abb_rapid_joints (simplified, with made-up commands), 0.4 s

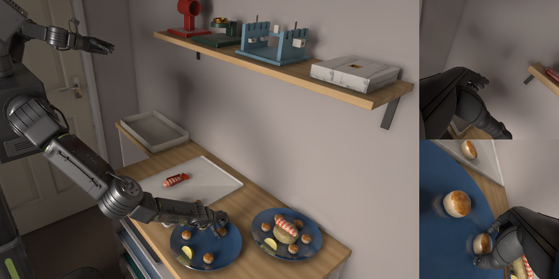R joints 29 50 -55 53 102 -9 -70, 549 -464 23, 28 -32 -91, 86 51 8, 28, tips 13 11 105, 12 67 105, 5 37 62, -8 34 55, -18 33 50. L joints 141 63 -109 143 -124 81 -11, 468 180 605, 76 -54 -36, -54 -84 11, 81, tips 13 10 103, 18 -89 104, 3 -89 105, -11 -90 102, -24 -88 86. Torso joints 876. Base. Camera -47 -1069 903, 57 66 -49, 76 -64 3
T_ROB_R: MoveAbsJ [28.7,49.9,-55.5,53.0,101.6,-9.4,-69.6], v10, fine, tool0;
T_ROB_R: g_MoveTo 28.0;
T_ROB_R: Set_thumb [12.8,11.4,104.6];
T_ROB_R: Set_index [12.4,67.1,105.5];
T_ROB_R: Set_middle [5.5,36.8,61.8];
T_ROB_R: Set_ring [-8.0,34.0,55.2];
T_ROB_R: Set_little [-17.6,33.3,49.8];
T_ROB_L: MoveAbsJ [140.7,63.3,-108.8,143.2,-124.5,81.0,-10.8], v10, fine, tool0;
T_ROB_L: g_MoveTo 80.6;
T_ROB_L: Set_thumb [12.6,10.3,103.3];
T_ROB_L: Set_index [17.8,-89.0,104.3];
T_ROB_L: Set_middle [3.3,-89.5,105.3];
T_ROB_L: Set_ring [-10.6,-90.1,102.1];
T_ROB_L: Set_little [-23.6,-87.9,85.7];
Set_torso [875.6];
Set_base [0.0,0.0,0.0];

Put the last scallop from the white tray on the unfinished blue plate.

T_ROB_R: MoveAbsJ [33.6,54.7,-66.2,58.5,91.2,-6.3,-51.1], v150, fine, tool0;
T_ROB_R: Set_thumb [12.9,10.8,104.6];
T_ROB_R: Set_index [12.4,67.5,105.5];
T_ROB_R: Set_middle [5.5,36.9,62.0];
T_ROB_R: Set_ring [-8.0,33.6,54.8];
T_ROB_R: Set_little [-17.4,33.2,49.8];
